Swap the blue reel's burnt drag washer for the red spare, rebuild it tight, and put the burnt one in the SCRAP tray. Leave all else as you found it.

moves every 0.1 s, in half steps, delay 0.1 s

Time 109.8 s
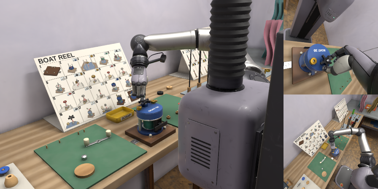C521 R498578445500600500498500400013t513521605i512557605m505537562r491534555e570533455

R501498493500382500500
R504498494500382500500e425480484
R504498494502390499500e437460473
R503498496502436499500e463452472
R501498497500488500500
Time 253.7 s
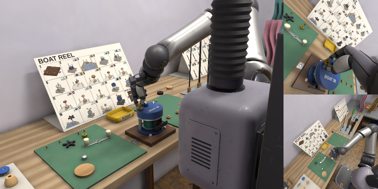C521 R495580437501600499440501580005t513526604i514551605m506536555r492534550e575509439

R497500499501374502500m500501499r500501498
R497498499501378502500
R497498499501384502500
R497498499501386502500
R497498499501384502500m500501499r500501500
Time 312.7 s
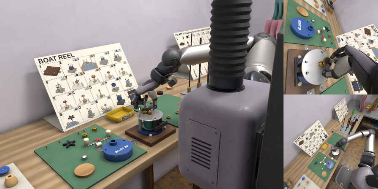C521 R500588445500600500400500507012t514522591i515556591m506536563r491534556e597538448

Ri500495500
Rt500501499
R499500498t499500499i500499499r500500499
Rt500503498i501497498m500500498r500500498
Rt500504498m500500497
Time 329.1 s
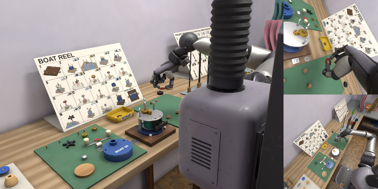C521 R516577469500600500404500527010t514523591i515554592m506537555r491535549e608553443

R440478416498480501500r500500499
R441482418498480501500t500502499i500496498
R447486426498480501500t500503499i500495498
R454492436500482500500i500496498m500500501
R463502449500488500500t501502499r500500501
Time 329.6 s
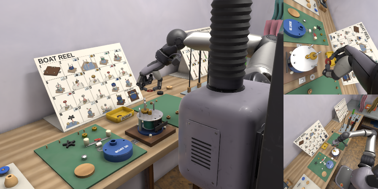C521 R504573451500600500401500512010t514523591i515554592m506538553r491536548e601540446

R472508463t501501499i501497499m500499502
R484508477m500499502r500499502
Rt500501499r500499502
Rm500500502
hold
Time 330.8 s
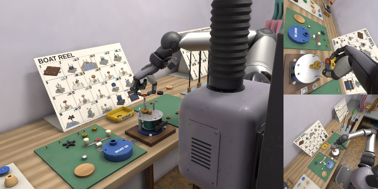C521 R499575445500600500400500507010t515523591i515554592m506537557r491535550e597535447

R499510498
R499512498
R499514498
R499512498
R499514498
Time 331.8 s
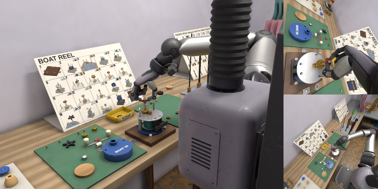C521 R499580445500600500400500507010t515523591i515554592m506537557r491535550e597536447

R499514498
R499514498
R499514498
R499512498
R499512498
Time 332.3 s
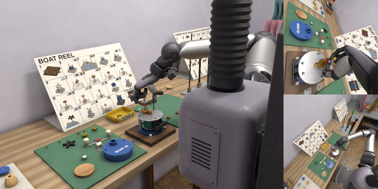C521 R499583445500600500400500507010t515523591i515554592m506537557r491535550e597537448

R499512498
R499512498
R499512498
R499512498
R499514498
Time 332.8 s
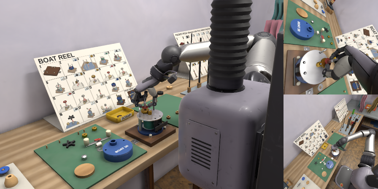C521 R499586445500600500400500507010t515523591i515554592m506537557r491535550e597538448

R499512498
hold
hold
hold
Ri500499499
Rt501500500i500499500
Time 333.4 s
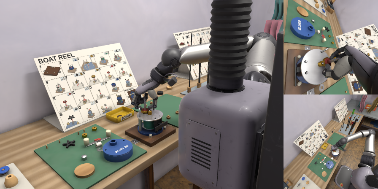C521 R499588445500600500400500507010t515523591i515554592m506537557r491535550e597538448

Rt500498500i500502500
Rt500497500i500503500
Rt499496500i500505500
hold
hold
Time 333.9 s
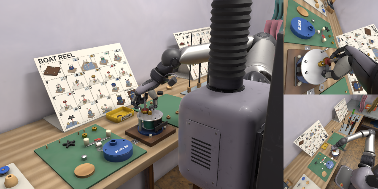C521 R499588445500600500400500507015t515519591i515557592m506537557r491535550e597538448

hold
R497492499
R497480499
R499470498
R499464498t500501500i499501500m500500502r500500502
R499464498m500500503r500499503
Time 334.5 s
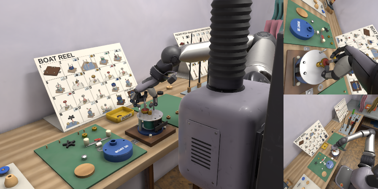C521 R499585445500600500400500507017t514518591i515559592m506537557r491535550e597537448

R499462498m500500504r500499504
R499464498
R500464500r500500502
R504464507500506500500m500500501
R510466520500518500500r500500501
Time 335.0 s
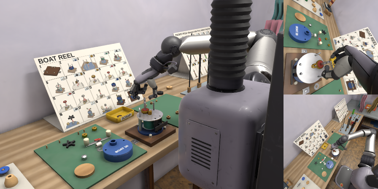C521 R499577445500600500400500507017t514519591i514560592m506537561r491534554e597535447

R520472535500528500500
R530482550500532500500
R536500558500534500500e528546497
R538522562500534500500e527560500
R533546557500534500500e524560499
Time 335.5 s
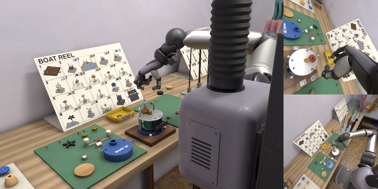C521 R504572453500600500403500525017t514519591i514560592m506537562r491534555e601538446

R525568546502534499500e521548496
R517582529502534499500
R511588517502534499500
R506586508500532500500
R502582504500526500500
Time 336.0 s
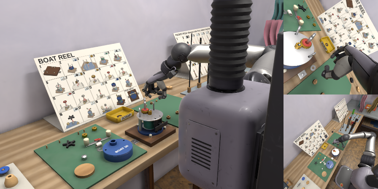C521 R510587463500600500413500549017t514519591i514560592m506537562r491534555e605549445

R500576500500518500500
R499568498500510500500
R499552498
R499528498
hold
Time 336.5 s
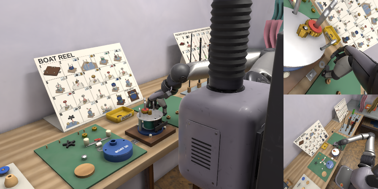C521 R510603463500600499420500561017t514519591i514560592m506537562r491534555e604551446

hold
hold
R499500498
R501504497
R501506497502500499500
R501510497
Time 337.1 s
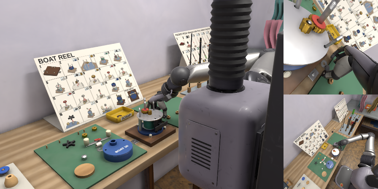C521 R510605463500600500420500560017t514519591i514560592m506537562r491534555e604551446

R499510498
R499512498
R499512498
R499512498
R499510498
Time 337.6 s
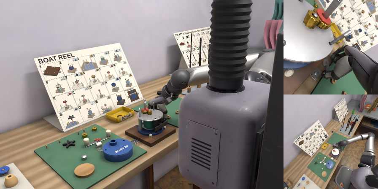C521 R511608463500600500420500560017t514519591i514560592m506537562r491534555e604551447

R500510500
R500512500
R497512499
R497510499
hold
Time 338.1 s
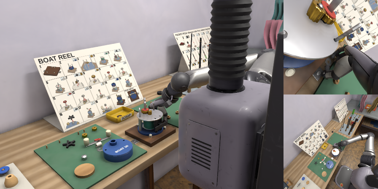C521 R510610463500600500420500560016t514519591i514559591m506537562r491534555e603551447

R499498498
hold
Rt500500499
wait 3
Rt500504501i500495500
hold
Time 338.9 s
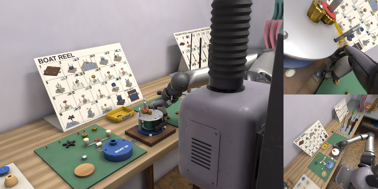C521 R510610463500600500420500560016t514519590i514560592m506537562r491534555e603551447

Ri500495500
Rt501503500i501495500
hold
Rt500499499i500499499
Rt500501498i501497498m500500499r500500499
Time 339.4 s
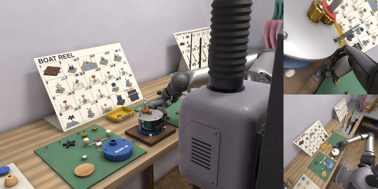C521 R510610463500600500420500560010t515523591i515554592m506537562r491534555e603551447

Rt500503498i501496498m500500497r500500497
hold
Rt500504499i500495499m500500497
Rt500502499i500497499m500500497r500500498
hold
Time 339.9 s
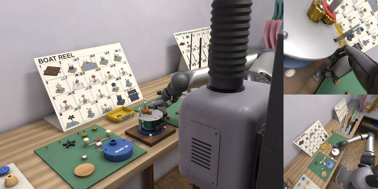C521 R510610463500600500420500560010t515523591i515554592m506537559r491534552e603551447

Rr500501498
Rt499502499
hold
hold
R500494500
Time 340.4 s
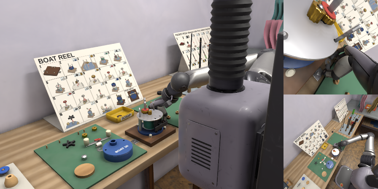C521 R510610463500600500420500560010t515523591i515554592m506537557r491535550e603551447

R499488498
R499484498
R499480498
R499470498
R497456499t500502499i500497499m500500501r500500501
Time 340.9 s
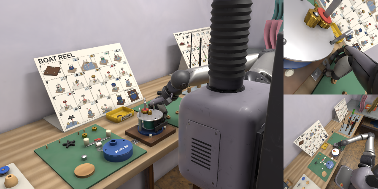C521 R511607463500600500420500561008t514524590i515551591m506537557r491535550e604551447

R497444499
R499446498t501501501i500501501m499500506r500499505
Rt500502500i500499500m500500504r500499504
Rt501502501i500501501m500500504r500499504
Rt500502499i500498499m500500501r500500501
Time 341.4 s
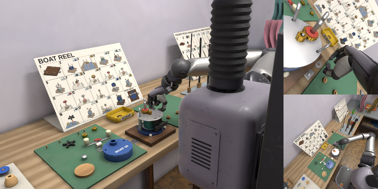C521 R510598463500600500420500561005t514526590i515550591m505537561r491534554e605550446

Rt500499500i499504500m500500501r500500501
Rt499493501i499509501
Rt499493501i499509501
hold
hold
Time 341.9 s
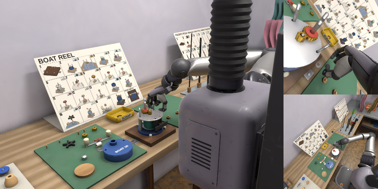C521 R510598463500600500420500561013t514521591i514558592m505537562r491534556e605550446

hold
R499500498
R498510496500504500500
R496524493500510500500
R496534493500510500500
R497538495
R498536496
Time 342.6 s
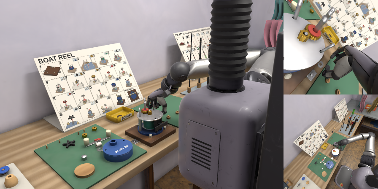C521 R510601462500600500423500564015t514520591i514559592m505537562r491534556e604550446

R498532496
R499526498
R499520498
R500516500500502500500
R499512498
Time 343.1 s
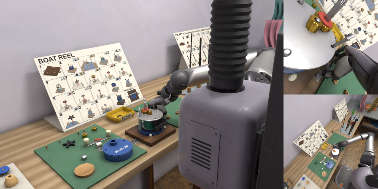C521 R510608462500600500423500564015t514520591i514559592m505537562r491534556e603550447

R499508498
hold
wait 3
R499500498
R500502500
R499504498
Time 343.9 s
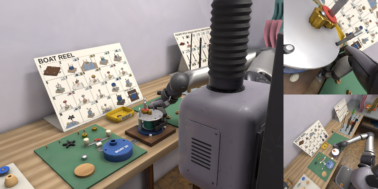C521 R510610462500600500424500565015t514520591i514559592m505537562r491534556e602550448

R497504499
hold
hold
Rt501502499i500498500
Rt501505500i501490501
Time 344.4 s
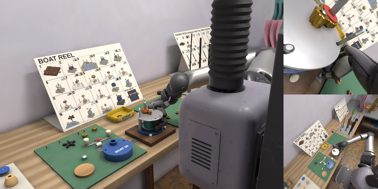C521 R510610462500600500424500565015t513520591i514559591m505537562r491534556e602550448

hold
Ri501495500
Rt500500499i500499499
Rt501503498i501497498m500500498r500500498
Ri501496498m500500497
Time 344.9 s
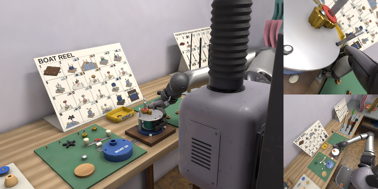C521 R510610462499600500424500565010t514522591i515554592m505537562r491534556e602550448

R501502497t501504498i501495498r500500497
Rm500500497
Rm500500497r500500498
Rr500500498
hold
R499504498m500500498r500500498
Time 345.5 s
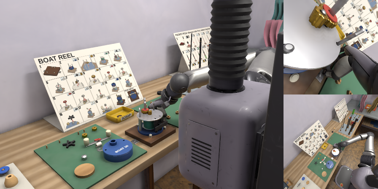C521 R510610462500600500424500565010t514523591i515554592m506537557r491534551e602550448

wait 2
R499496498m500501498r500501498
R499488498
R499480498
R499476498
hold
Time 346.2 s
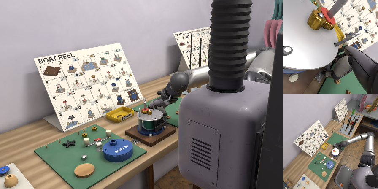C521 R510609462500600500424500565010t515523590i515554592m506538554r491535548e602550447

hold
hold
hold
R497484499
R497470499499500498500
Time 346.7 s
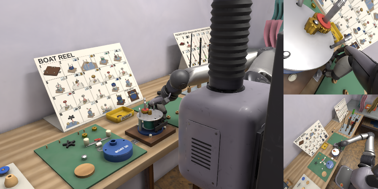C521 R510607462500600500424500565010t515523590i515554592m506538554r491535548e603550447

R497458499
R499452498
R499446498
R499442498500498500500
R496438497500488500500
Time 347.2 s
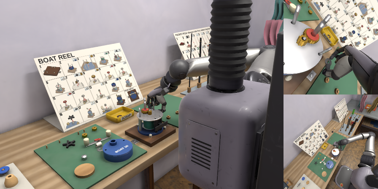C521 R510597462500600499424501565010t515523590i515554592m506538554r491535548e603548447

R496436496500476500500
R495434494502468499500
R493432490500464500500
R490432485500464500500
R485436479500464500500
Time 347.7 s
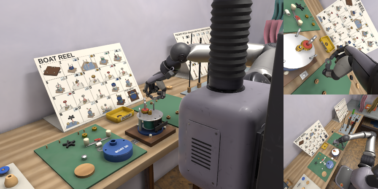C521 R509583461501600500413501549010t515523590i515554592m506538554r491535548e604546446

R480444470500466500500
R475452463500466500500t499503499r500501500
R471466456500466500500
R469482453500464500500
R469496453498464501500
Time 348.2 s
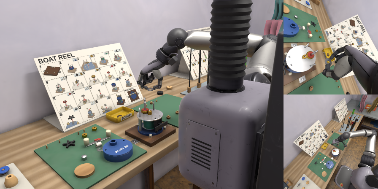C521 R505572454501600500403501525010t514523591i515554592m506538554r491535548e601540446

R471506456498468501500
R477516463500478500500
R483520471500488500500t500502499i501496498m500500501
R488516481t500501499i500496499m500499502r500500501
Rr500499502
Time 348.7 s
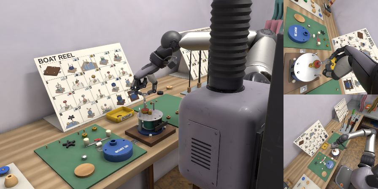C521 R499575445501600500400501506010t514523591i515554592m506538554r491536548e597535447

R498502496m500499502
hold
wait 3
R500500500500502500500
R500504500
R499508498
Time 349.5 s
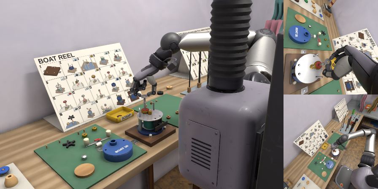C521 R499575445500600500400500506010t514523591i515554592m506536556r491535550e597535447

R499510498
R499512498
R499512498
R499514498
R499514498
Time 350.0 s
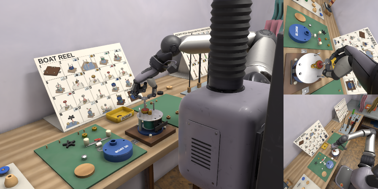C521 R499578445500600500400500507010t514523591i515554592m506536556r491535550e597536447

R499514498
R499512498
R499512498
R499512498
R499512498
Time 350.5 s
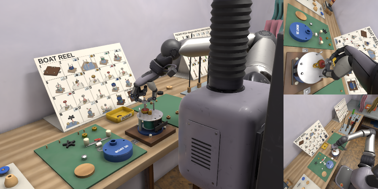C521 R499581445501600500400501507010t514523591i515554592m506536556r491535550e597537448

R499512498
R499512498
R499512498
R499514498
R499514498
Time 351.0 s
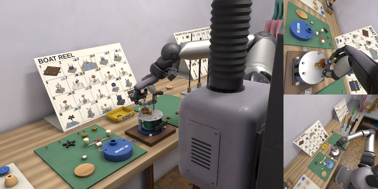C521 R499584445500600500400501507010t514523591i515554592m506536556r491535550e597538448

R499514498
R499512498
R499510498
R499508498
hold
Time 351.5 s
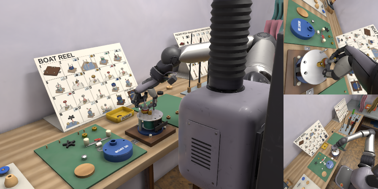C521 R499587445501600500400501507010t514523591i515554592m506536556r491535550e597538448

Rt499502499i501496498
hold
hold
hold
hold
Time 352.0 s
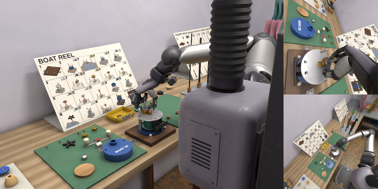C521 R499587445500600500400500507010t514523591i515554592m506536556r491535550e597538448

hold
Rt500501499i501497499
Ri500499500
Rt500499500i500501500
Rt500498500i500502500
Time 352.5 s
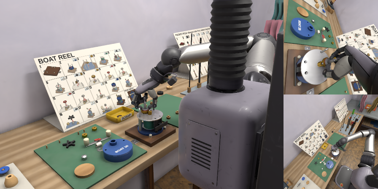C521 R499587445500600500400500507010t514523591i515554592m506536556r491535550e597538448

Rt499496500i499504500
Rt500498500
hold
Ri500501500
R497496499
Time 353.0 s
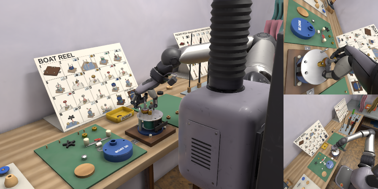C521 R499587445500600500400501507015t513520591i514558592m506536556r491535550e597538448

R497484499
R499468498
R499458498
R499454498i500501500m500500502r500500501e504498498
R500454500m500500504r500499503e501496497
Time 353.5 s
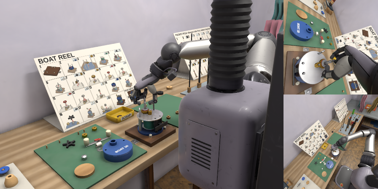C521 R499582445500600500400500507015t514520591i514558592m506536557r491535550e597537448

R495456498500502500500m500500504r500499504
R474460493498516496500i500500499m500500503
R449470483496534493500m500500502r500500502
R418486474493546490500
R396504467493550490500m500500501r500500501
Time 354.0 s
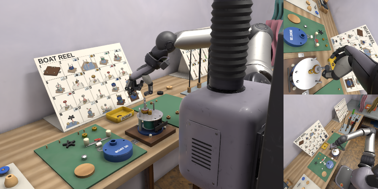C521 R494574443503600498402503519015t514520591i514558591m506536561r491534554e592531448

R386522466495550491500e351414485
R385536464495552491500
R390550464494552492500
R398562466494552492500
R413574470494550492500
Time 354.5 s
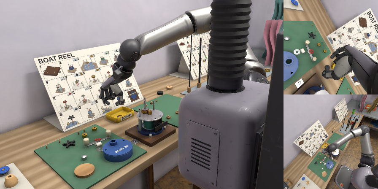C521 R471580436509599491417512554015t514520591i514558591m505536562r491534555e561513443

R430580477495550491500e375512469
R452576484495552491500
R469568491495550491500
R484558495496534496500
R491546496
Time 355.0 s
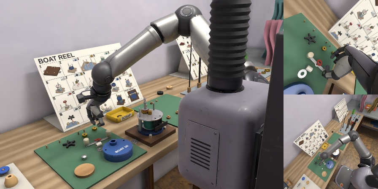C521 R458596431511598483444520580015t514520591i514558591m505536562r491534555e535514436

R496528497
R499512498
hold
hold
hold
hold
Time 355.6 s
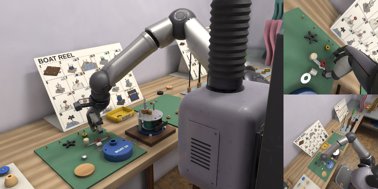C521 R458601431510598482447521582015t514520591i514558591m505536562r491534555e530516435

hold
R502498499
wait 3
R502504499499506503500
R502510499496508506500
R504516498496508506500
R503520496
R502520495e493512504
